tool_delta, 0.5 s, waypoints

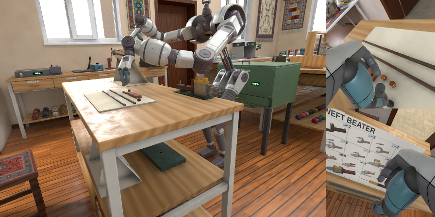R -209 -60 1673, 31 95 -3, -87 27 -41, 50, tips 21 23 153, 30 93 155, 6 93 155. L -218 162 1034, 1 100 0, -1 0 100, 9, tips 24 -37 133, 26 -80 136, 9 -54 93. Camera 1034, -1 29 96, 100 4 0

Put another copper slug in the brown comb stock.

R500500500500500500501t500499500 L514504545500501488498t500500500m500500500
